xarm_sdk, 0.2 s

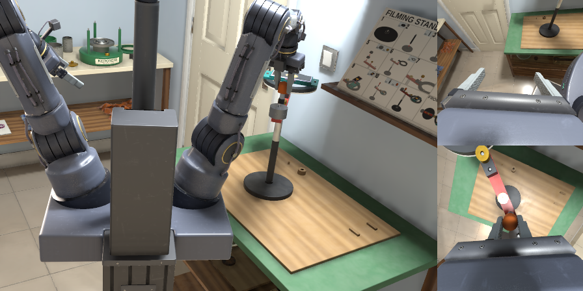R 345 -449 1192, 16 -14 -98, -65 -76 0, 30. L 371 205 1193, 46 -61 -64, -87 -45 -20, 110. Base. Camera -1135 33 1717, 88 -18 -44, -15 -98 10
right.set_servo_cartesian([345.3, -449.2, 1192.2, 179.9, -12.5, -40.6])
right.set_gripper_position(235)
left.set_servo_cartesian([370.7, 204.6, 1193.3, -162.5, -47.5, -76.1])
left.set_gripper_position(850)
base.move(0.0, 0.0, 0.0)

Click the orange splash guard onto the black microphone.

right.set_servo_cartesian([345.1, -448.9, 1187.7, 179.9, -12.5, -40.6])
right.set_gripper_position(2)
left.set_servo_cartesian([370.8, 204.6, 1193.3, -162.4, -47.6, -76.1])
